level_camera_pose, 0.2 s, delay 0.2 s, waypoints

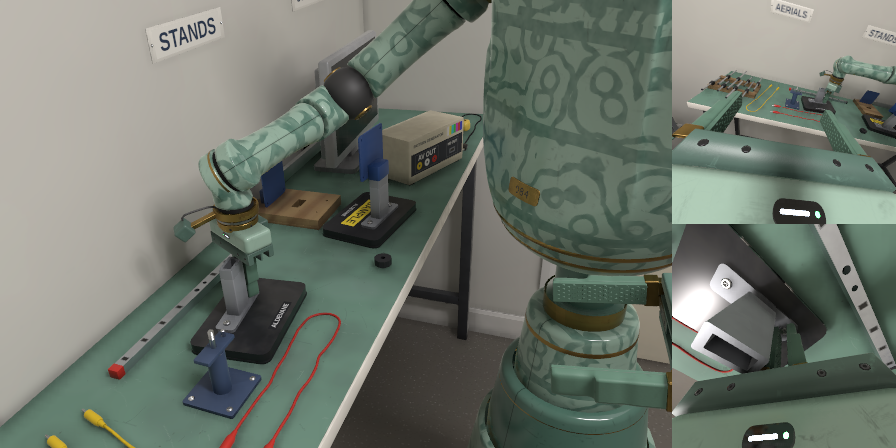R -181 532 797, -1 100 0, -66 -1 76, 10. L 167 310 375, -94 12 32, 32 2 95, 110. Base. Camera 567, -3 47 88, 100 7 0
R455633449499600500434499576010 L542578344406512532532502595110 B500500500

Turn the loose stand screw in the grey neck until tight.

R455633449500600500401500516014
